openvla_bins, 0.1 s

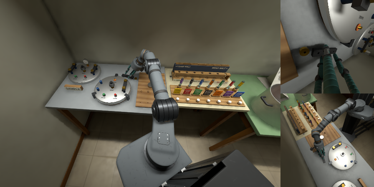R -115 -187 1081, -53 39 75, -66 37 -65, 45. Base. Head -28 51. Camera 757, 0 -63 -78

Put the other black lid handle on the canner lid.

126 128 130 128 128 128 90 128 128 128 128 128
